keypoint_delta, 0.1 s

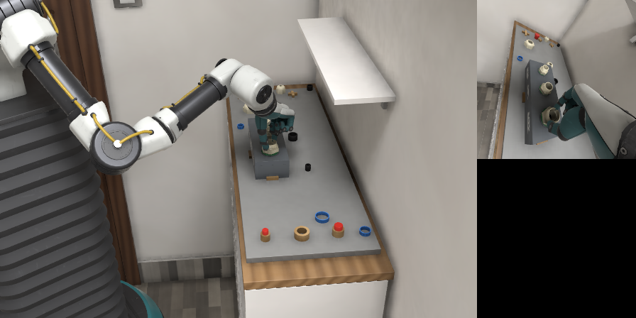R 54 699 1167, 0 100 1, 51 -1 86, 14, tips 16 27 124, 15 67 125, 7 43 69, -10 40 62, -21 40 56. Base. Camera 796, -2 54 84, 100 3 0

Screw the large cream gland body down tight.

R500500500505500512495500487t500516496i502484496m500500497r500500497l500500498 B500500500
